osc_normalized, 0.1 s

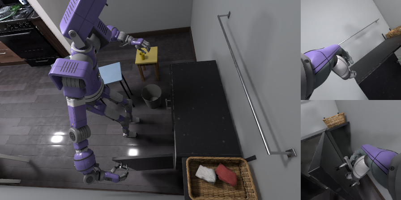R 199 -550 699, 46 61 -64, 80 -60 0, 36, tips 15 22 124, 21 72 126, 4 73 125, -12 73 121. L 358 282 989, 57 -22 -79, -74 26 -62, 28, tips 15 -25 124, 21 -68 125, 4 -68 125, -13 -69 122. Base. Camera 544 -645 1750, -15 52 -84, 99 4 -15

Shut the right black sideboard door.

[0.000, 0.000, 0.000, 0.000, 0.000, 0.000, 0.46, 0.000, 0.000, 0.000, 0.000, 0.000, 0.000, 0.000, 0.000, 0.000, 0.000, 0.000, 0.000, 0.000, 0.000, 0.000, 0.000, 0.000, 0.000, 0.43, 0.000, 0.000, 0.000, 0.000, 0.000, 0.000, 0.000, 0.000, 0.000, 0.000, 0.000, 0.000, 0.000, 0.000, 0.000]
